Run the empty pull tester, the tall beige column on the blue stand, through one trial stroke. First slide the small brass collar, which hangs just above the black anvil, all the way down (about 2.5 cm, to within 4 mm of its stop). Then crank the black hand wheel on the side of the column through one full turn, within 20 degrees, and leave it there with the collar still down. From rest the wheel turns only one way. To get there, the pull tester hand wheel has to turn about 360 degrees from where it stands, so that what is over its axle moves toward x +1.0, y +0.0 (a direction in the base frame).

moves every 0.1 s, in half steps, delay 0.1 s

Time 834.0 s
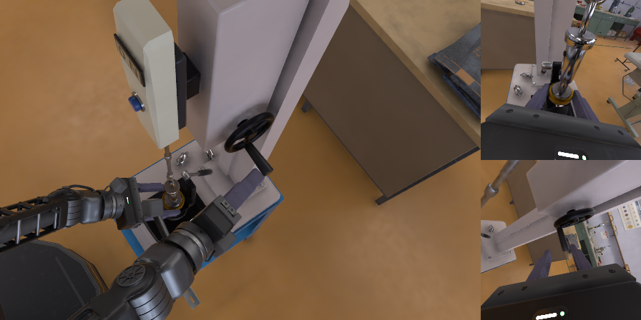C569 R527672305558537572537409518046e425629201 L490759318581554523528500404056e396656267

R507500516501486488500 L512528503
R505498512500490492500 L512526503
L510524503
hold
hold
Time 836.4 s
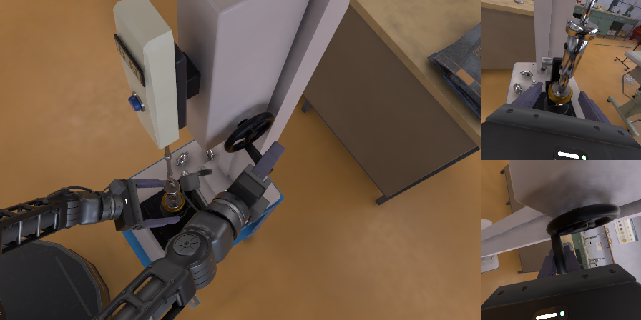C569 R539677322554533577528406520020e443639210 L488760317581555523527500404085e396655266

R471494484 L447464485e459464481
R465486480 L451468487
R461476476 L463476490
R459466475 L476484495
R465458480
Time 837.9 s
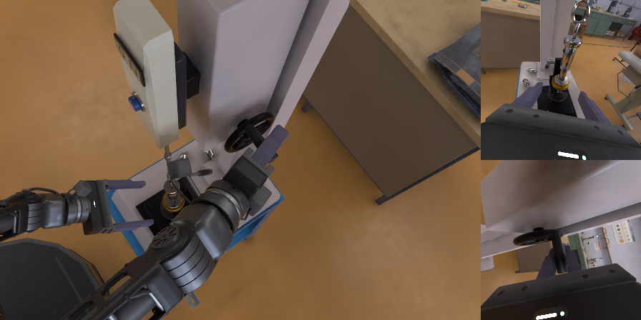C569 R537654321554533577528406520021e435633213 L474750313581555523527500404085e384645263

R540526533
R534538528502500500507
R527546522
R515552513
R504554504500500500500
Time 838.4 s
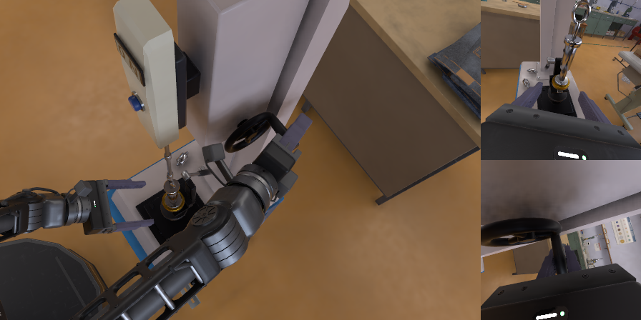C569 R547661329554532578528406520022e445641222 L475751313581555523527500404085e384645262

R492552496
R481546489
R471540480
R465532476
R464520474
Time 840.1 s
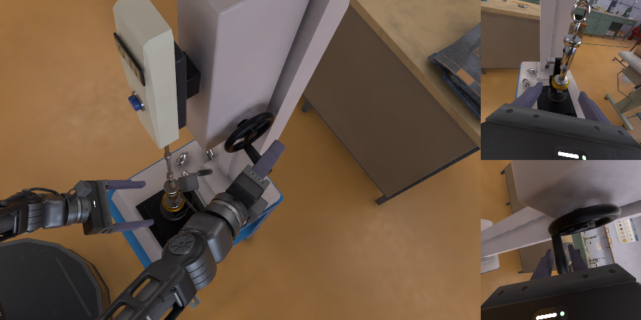C569 R538677322554533577528406520036e444640208 L475751313581555523527500404085e384645262

R494496500 L496496502
R492496500
hold
hold
R489492487500500500539
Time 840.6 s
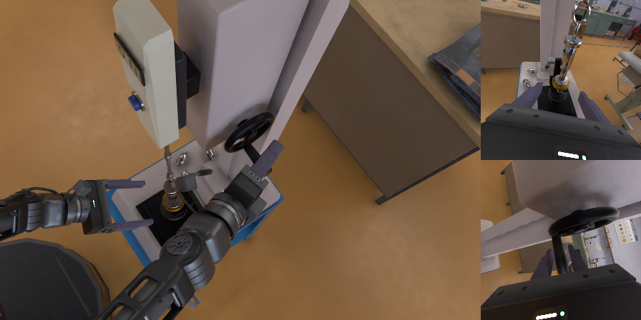C569 R538677322554533577528406520036e444639208 L474750313581555523527500404085e384645263

R480484469
R471478448
R466476438
R468476436
R472478440e454480463
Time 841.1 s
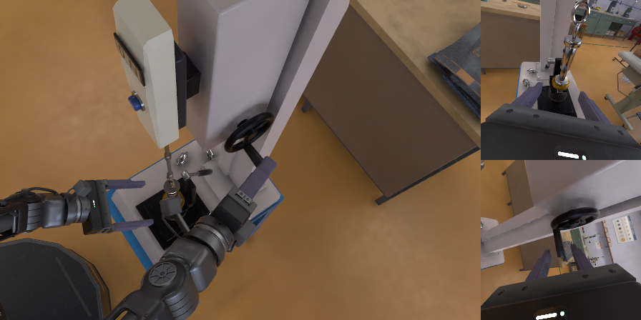C569 R531672309554532577528406520052e437635199 L474750313581555523527500404085e384645263

R479484455
R486488473
R493494488
R494498496
R496498500
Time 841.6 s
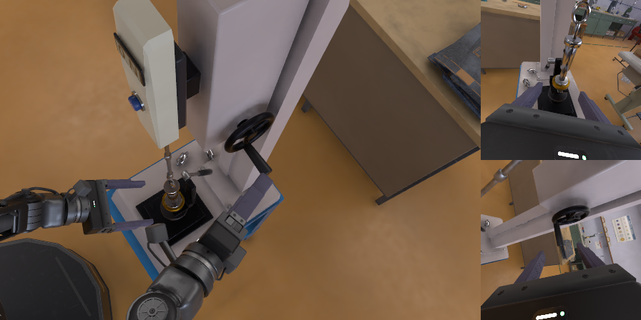C569 R528669300554533577528406520075e429632193 L474750313581555523527500404085e384645263

hold
hold
hold
hold
hold
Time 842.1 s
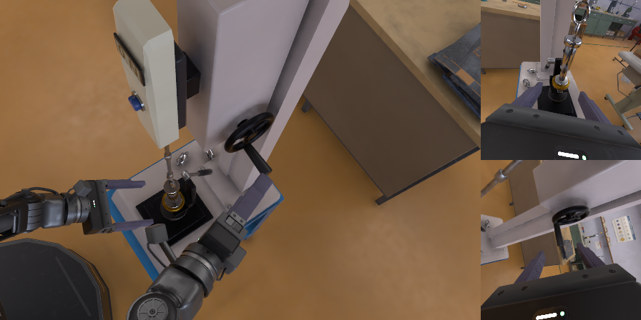C569 R528669300554533578528406520075e428632193 L474750313581555523527500404085e384645263

hold
hold
hold
hold
hold
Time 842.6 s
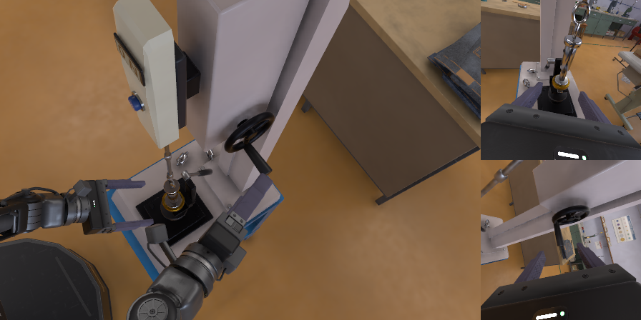C569 R528669300554533577528406520075e428632193 L474750313581555523527500404085e384645263

done
